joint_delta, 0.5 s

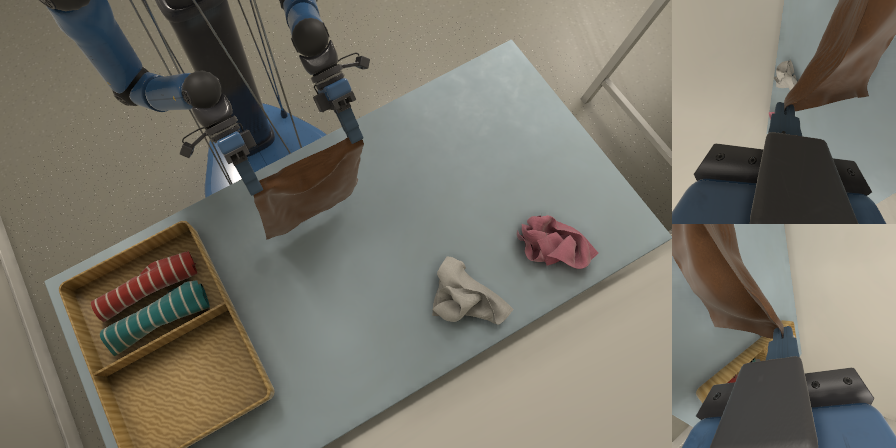R joints -31 -11 141 -26 -80 -66, 462 -95 308, 82 0 -57, 57 0 82, 2. L joints -18 -15 144 -15 -76 -76, 465 150 310, 82 0 -57, -57 0 -82, 2. Torso joints 759. Base. Camera 932 -107 1318, -29 12 -95, 49 87 -4

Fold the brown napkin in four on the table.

R506495489503510499499 L511492490507517494498 B500500500
